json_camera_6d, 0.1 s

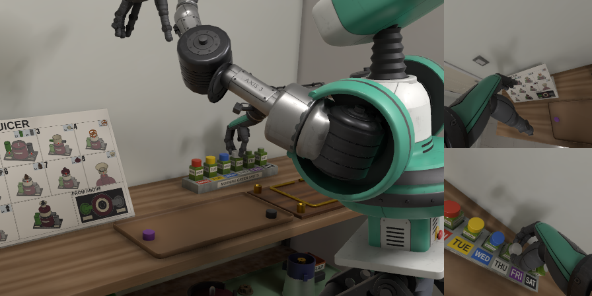R 48 12 1970, -4 96 28, -65 -24 72, 20, tips 15 30 124, 24 65 124, 5 65 124, -10 43 56, -22 42 51. L -169 -257 1397, -4 96 27, 87 16 -46, 96, tips 15 12 123, 21 -106 124, 4 -106 125, -13 -107 122, -28 -104 102. Base. Camera 637, 4 -96 -27
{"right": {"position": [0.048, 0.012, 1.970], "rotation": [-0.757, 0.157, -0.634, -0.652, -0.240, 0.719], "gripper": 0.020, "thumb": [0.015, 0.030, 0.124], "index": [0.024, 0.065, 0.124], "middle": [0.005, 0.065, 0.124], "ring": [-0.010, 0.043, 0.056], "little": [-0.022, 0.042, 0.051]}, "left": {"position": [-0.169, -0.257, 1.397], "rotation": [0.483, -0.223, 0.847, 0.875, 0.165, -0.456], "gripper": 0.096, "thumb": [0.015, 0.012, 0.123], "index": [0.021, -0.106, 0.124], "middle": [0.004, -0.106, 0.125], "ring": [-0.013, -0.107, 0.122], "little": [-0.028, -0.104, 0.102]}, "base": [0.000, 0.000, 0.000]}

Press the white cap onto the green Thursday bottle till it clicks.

{"right": {"position": [0.047, 0.026, 1.974], "rotation": [-0.756, 0.159, -0.635, -0.653, -0.235, 0.720], "gripper": 0.006, "thumb": [0.018, 0.057, 0.113], "index": [0.022, 0.050, 0.120], "middle": [0.005, 0.053, 0.119], "ring": [-0.011, 0.043, 0.056], "little": [-0.022, 0.042, 0.051]}, "left": {"position": [-0.170, -0.256, 1.398], "rotation": [0.483, -0.223, 0.847, 0.875, 0.164, -0.456], "gripper": 0.096, "thumb": [0.015, 0.012, 0.123], "index": [0.021, -0.106, 0.124], "middle": [0.004, -0.106, 0.125], "ring": [-0.013, -0.107, 0.122], "little": [-0.028, -0.104, 0.102]}, "base": [0.000, 0.000, 0.000]}
